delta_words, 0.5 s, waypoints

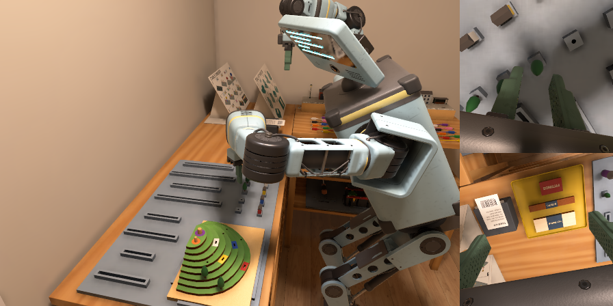R 230 241 1247, 0 100 0, -23 0 -97, 110. L 39 559 897, 0 100 0, -85 0 -53, 31. Base. Camera 635, -1 46 89, 100 2 0

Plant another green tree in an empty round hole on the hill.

R up 1 tipaway 0 L down 32 near 1 tipaway 0 B500500500
